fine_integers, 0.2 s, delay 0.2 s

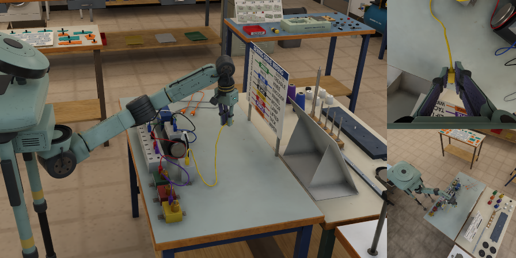R 892 142 207, 10 7 -99, -56 83 0, 14. Base. Camera 470 -1416 1060, 16 86 -49, 99 -17 1
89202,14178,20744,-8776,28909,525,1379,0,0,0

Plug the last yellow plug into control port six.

89281,14206,20761,-3516,30092,807,790,-2,-1,-1
